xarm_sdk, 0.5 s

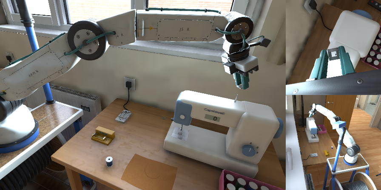R 1051 351 362, 39 29 -88, 60 -80 1, 23. Camera 916 -306 611, -32 81 -49, 92 39 4
arm.set_servo_cartesian([1050.8, 351.3, 361.7, 179.7, -28.9, 37.3])
arm.set_gripper_position(179)

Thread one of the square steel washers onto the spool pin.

arm.set_servo_cartesian([1052.4, 351.4, 361.4, 179.6, -29.0, 37.2])
arm.set_gripper_position(0)
